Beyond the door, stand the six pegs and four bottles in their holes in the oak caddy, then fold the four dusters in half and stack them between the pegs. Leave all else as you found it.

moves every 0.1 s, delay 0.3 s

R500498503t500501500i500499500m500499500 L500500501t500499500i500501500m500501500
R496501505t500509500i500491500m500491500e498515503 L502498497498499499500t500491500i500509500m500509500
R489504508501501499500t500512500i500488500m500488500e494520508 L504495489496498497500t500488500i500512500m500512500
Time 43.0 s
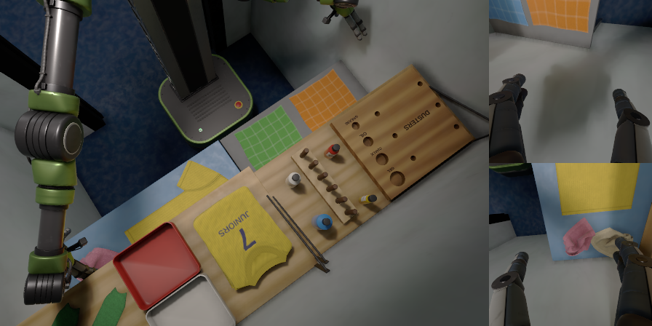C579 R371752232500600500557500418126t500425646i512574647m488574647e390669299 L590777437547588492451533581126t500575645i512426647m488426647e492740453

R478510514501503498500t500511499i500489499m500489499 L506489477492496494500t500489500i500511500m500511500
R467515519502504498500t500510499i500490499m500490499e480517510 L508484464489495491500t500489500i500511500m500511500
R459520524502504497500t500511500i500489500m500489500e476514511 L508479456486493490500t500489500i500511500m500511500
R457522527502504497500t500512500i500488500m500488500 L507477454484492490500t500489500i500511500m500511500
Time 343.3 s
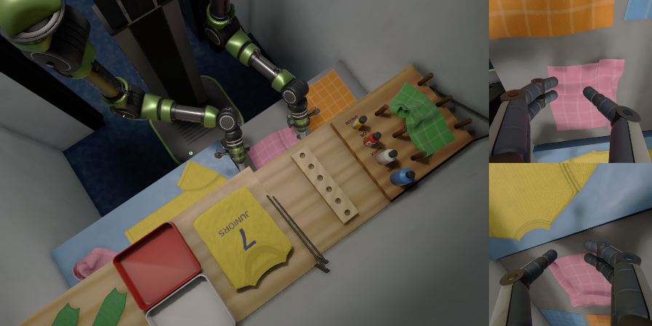C579 R487821312508596473474528592040t500471645i512528647m488528647e393762355 L545825349502600495539495408038t500528645i512473647m488473647e473762424

hold
R498500502498496500500
R497499502495492500500
R495499503492486499500
R495499504489482499500 L499499500
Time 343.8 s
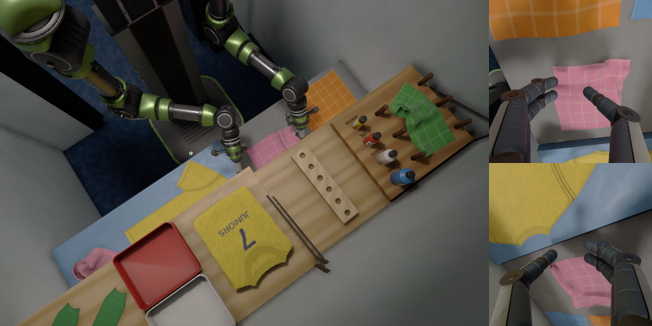C579 R486820312507596473476528593040t500471645i512528647m488528647e392762355 L545825350501600497539496408038t500528645i512473647m488473647e472762424

R495499504488479499500
R494500504488479500500
R494500504488479500500
R494500505488479500500
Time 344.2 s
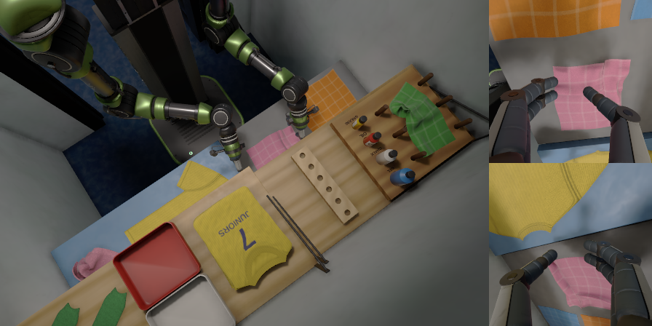C579 R485820313513593466462536585040t500471645i512528647m488528647e385762356 L545825350501600497539496408038t500528645i512473647m488473647e472762424

R494500505488479501500
R494499504488479501500
R495499504489479502500
R496500504489480502500
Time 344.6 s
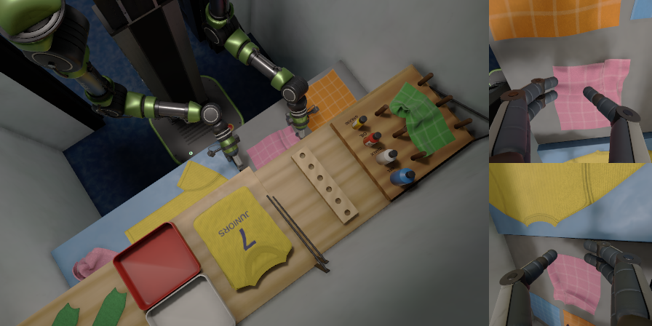C579 R484820314521588458443546568040t500471645i512528647m488528647e376761356 L545825350501600497539496408038t500528645i512473647m488473647e472762424

R497501504489481502500
R498501503489481503500
R499501503490481503500
R499501503490482503500
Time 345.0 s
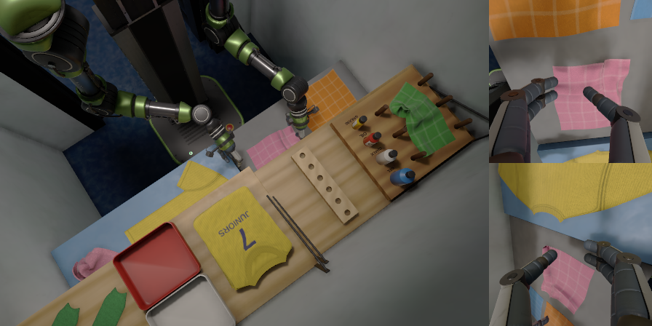C579 R483820315530583453429552546040t500471645i512528647m488528647e370760357 L545825350501600497539496408038t500528645i512473647m488473647e472762424

R499502503490482503500
R500502504490482504500
R500502503491483504500
R501501503491483504500
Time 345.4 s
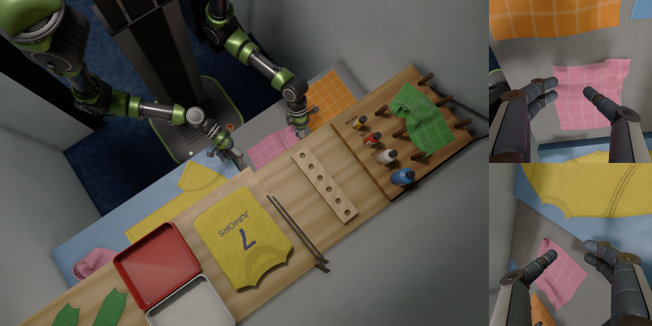C579 R483820316537578450419554524040t500471645i512528647m488528647e366759358 L545825350501600497539496408038t500528645i512473647m488473647e472762424

R502501503491483504500
R502501503491483505500
R502501503491484504500
R502501502491484504500
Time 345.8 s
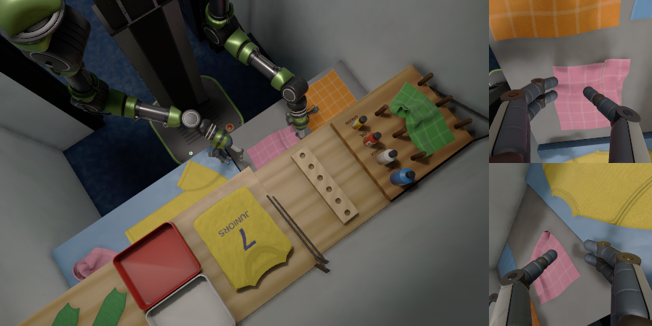C579 R483821316544575450414551502040t500471645i512528647m488528647e364759360 L545825350501600497539496408038t500528645i512473647m488473647e472762424

R501501502492484505500
R500502503492484506500
R500502503492484507500
R500502503492484507500
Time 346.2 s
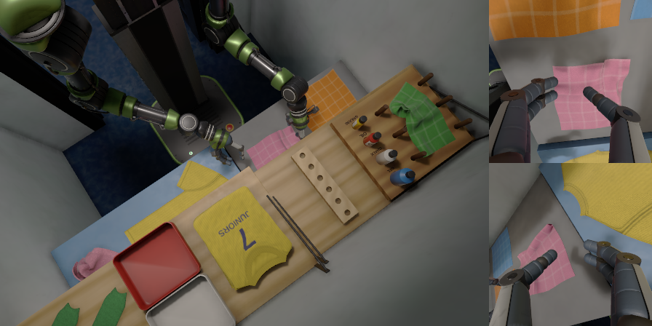C579 R484821317549572451413546480040t500471645i512528647m488528647e363759362 L545825350501600497539496408038t500528645i512473647m488473647e472762424

R500501503492484506500
R500501502492484506500
R501501503492484506500
R501501502492484507500
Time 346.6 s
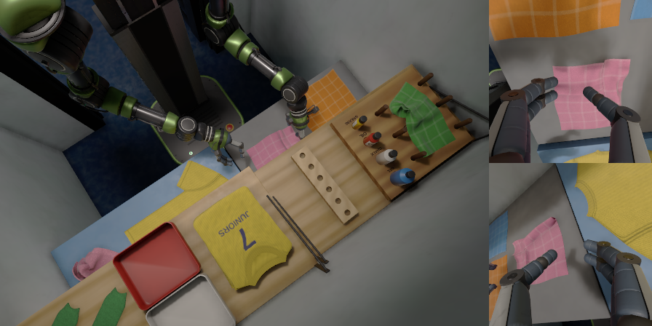C579 R484822318553571453416537460040t500471645i512528647m488528647e364759364 L545825350501600497539496408038t500528645i512473647m488473647e472762424

R501501503492484507500
R500500502493484508500
R500500502493484508500
R501501502493484508500
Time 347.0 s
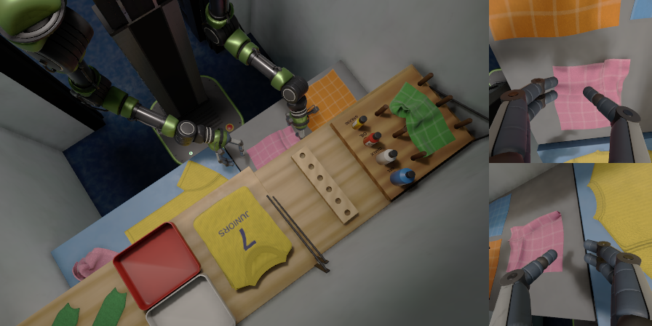C579 R485823319556571457422526443040t500471645i512528647m488528647e366759365 L545825350501600497539496408038t500528645i512473647m488473647e472762424

R502502502492484508500
R502502502492483509500
R503502503493483510500
R503501502493483510500
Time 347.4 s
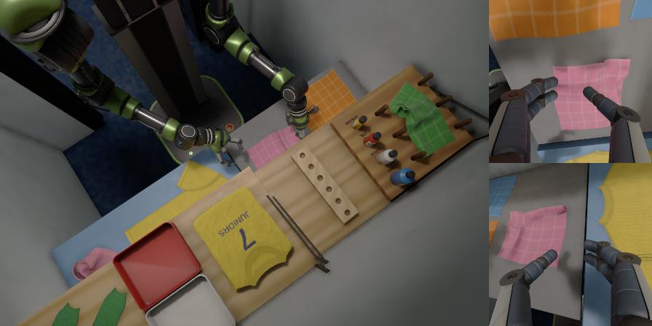C579 R485823319557572461433514427040t500471645i512528647m488528647e368759365 L545825350501600497539496408038t500528645i512473647m488473647e472762424

R503501502493483510500
R503501502493482510500
R504501502493482511500
R504502502493482511500
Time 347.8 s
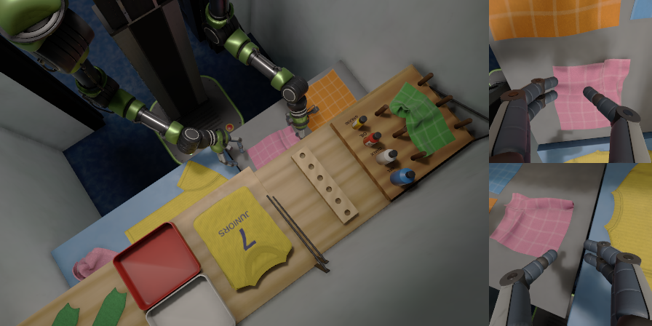C579 R486824320557575466447501415040t500471645i512528647m488528647e372760364 L545825350501600497539496408038t500528645i512473647m488473647e472762424

R504502502493482512500
R504502503494482512500
R504501503494482513500
R504501502494482513500
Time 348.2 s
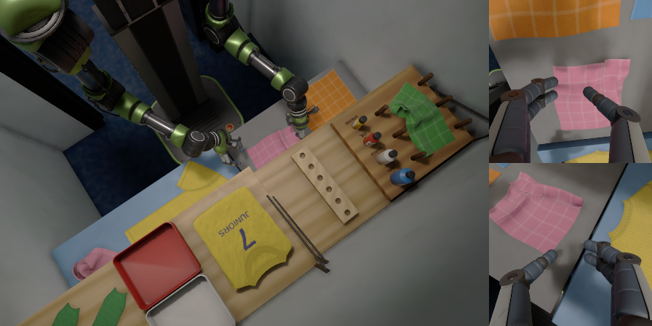C579 R488825321554579470466488407040t500471645i512528647m488528647e378761361 L545825350501600497539496408038t500528645i512473647m488473647e472762424

R504501502494482514500
R504501502494482514500
R504501503494482515500
R504501503494482516500
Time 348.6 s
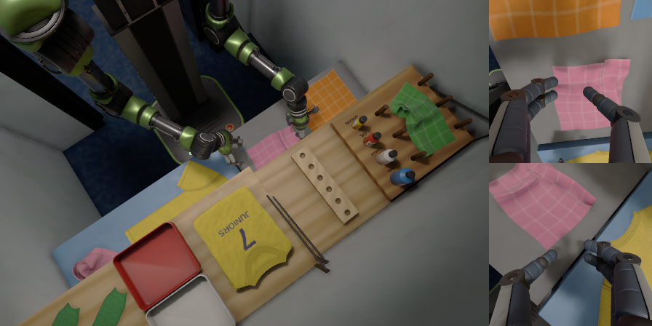C579 R489825322548584475489478403040t500471645i512528647m488528647e385762357 L545825350501600497539496408038t500528645i512473647m488473647e472762424

R505501502495482517500
R505501502496483518500
R504501502497485516500
R503500502497488513500
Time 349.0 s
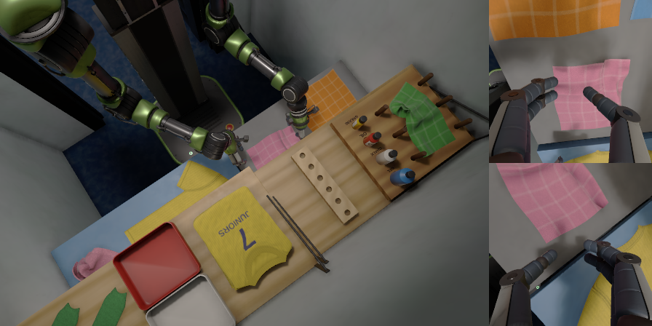C579 R490826323538590478513471405040t500471645i512528647m488528647e394762353 L545825350501600497539496408038t500528645i512473647m488473647e472762424

R501500502498493508500
R501499501
hold
hold
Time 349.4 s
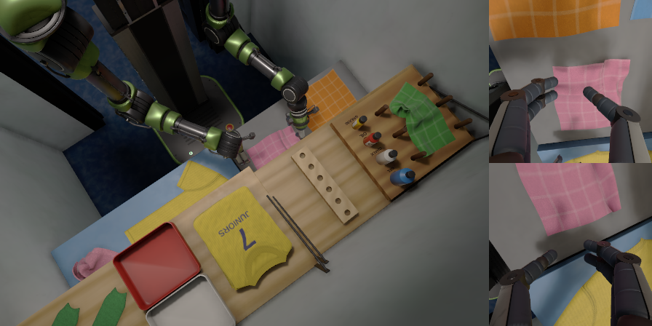C579 R492827323526594479534471410040t500471645i512528647m488528647e403761350 L545825350501600497539496408038t500528645i512473647m488473647e472762424

hold
B500501500
B500509500
B500523500
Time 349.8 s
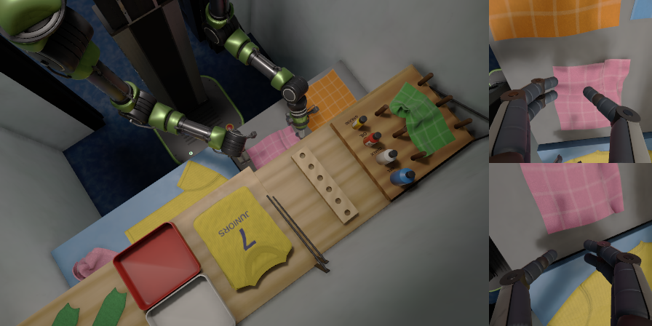C579 R492827323524595479536472411040t500471645i512528647m488528647e404761349 L545825350501600497539496408038t500528645i512473647m488473647e472762424

B500535500
B500537500
B500527500
B500512500
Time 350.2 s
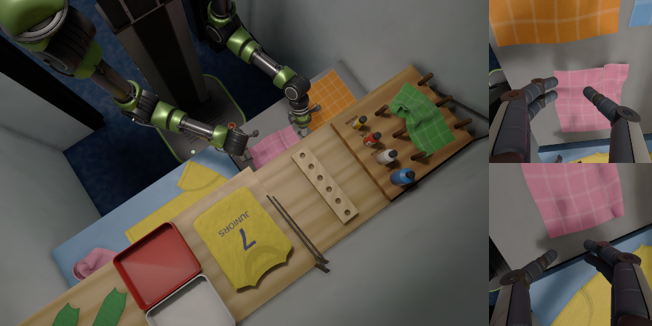C579 R497827327525595480535472411040t500471645i512528647m488528647e411761354 L550825354502600497539496408038t500528645i512473647m488473647e479762429

hold
hold
hold
hold
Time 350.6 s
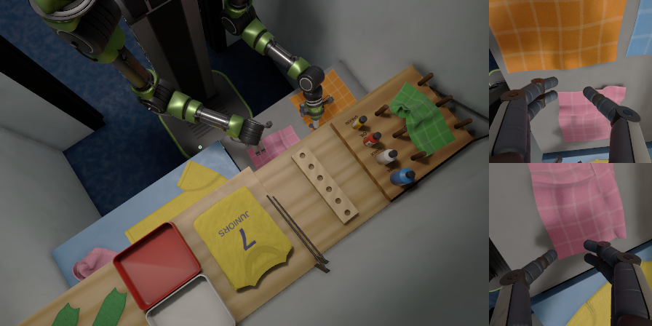C579 R505827332524595479536471411040t500471645i512528647m488528647e416761358 L558826359501600496539496408038t500528645i512473647m488473647e484762433

hold
hold
hold
hold
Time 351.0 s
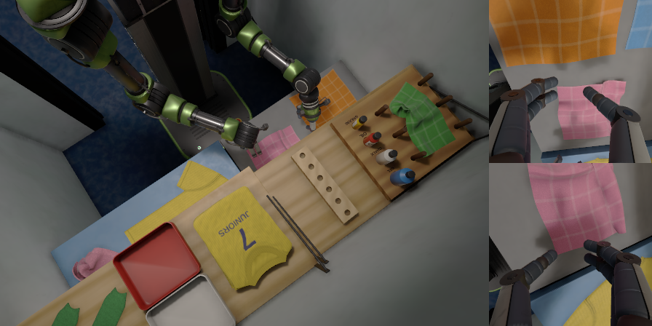C579 R504827331524595479536472411040t500471645i512528647m488528647e416761358 L557825358501600497539496408038t500528645i512473647m488473647e484762432

hold
hold
hold
hold
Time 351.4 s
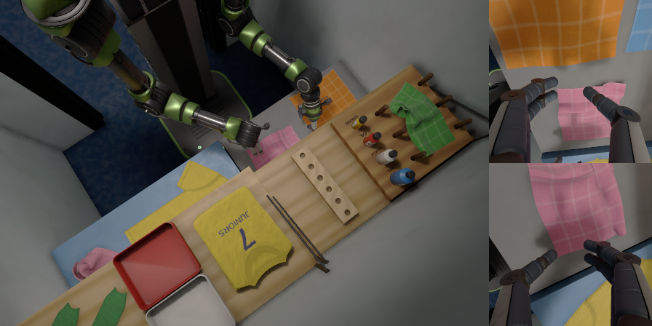C579 R504827331524595479536472411040t500471645i512528647m488528647e416761358 L557825358501600497539496408038t500528645i512473647m488473647e484762433

R500502499501499501500 L495502498
R499505498501498503500 L489506495501501500500
R499510495502496505500 L481511491501502500500
R499514494503495507500 L476514488502503501500
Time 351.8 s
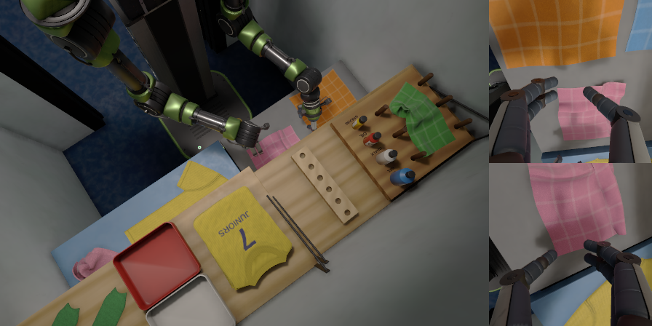C579 R504827331524595480536472411040t500471645i512528647m488528647e416761358 L557825358501600496539496408038t500528645i512473647m488473647e484762433

R500516493504494508500 L473516485502503501500
R500517493505494508500 L473517485502503501500
R500517494505494509500 L476518487
R500518495506494509500 L480519490
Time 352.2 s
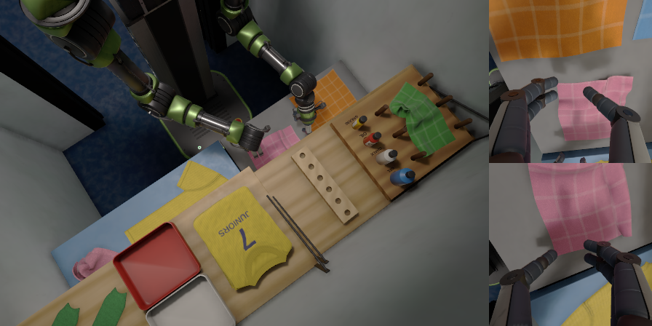C579 R504831330518597484542477412040t500471645i512528647m488528647e422759355 L550830354500600499536498407038t500528645i512473647m488473647e484762434

R501519496506494510500 L486521493500501500500
R501520497507495509500 L490522496
R501518498506496508500 L495521498
R500515499505497505500 L497519499
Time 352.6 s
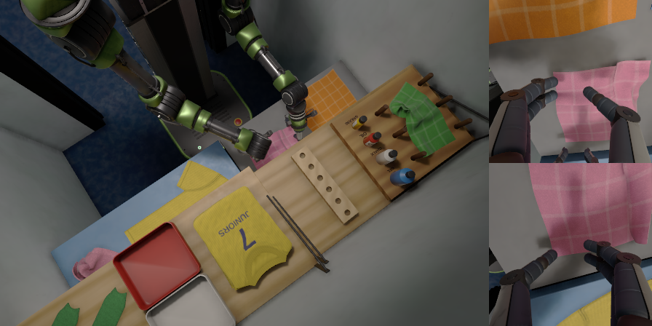C579 R504837328509599491550487414040t500471645i512528647m488528647e431756350 L543836351500600500534500406038t500528645i512473647m488473647e485762434

R500509500503498503500 L498512500
L498506501
hold
L499500501
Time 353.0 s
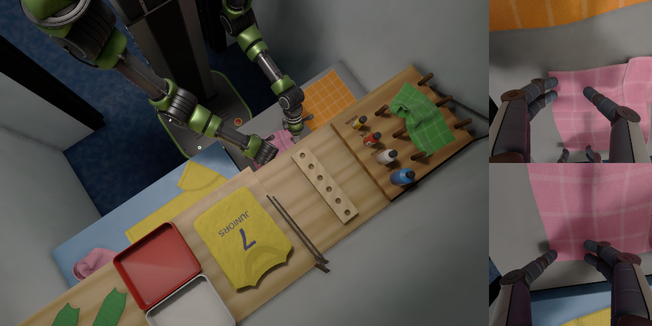C579 R504843327502600497554497416040t500471645i512528647m488528647e440751346 L542843350500600500534500406038t500528645i512473647m488473647e487762433

hold
hold
R499500500 L499500500
R499502500 L499502500
R499503500 L499503500
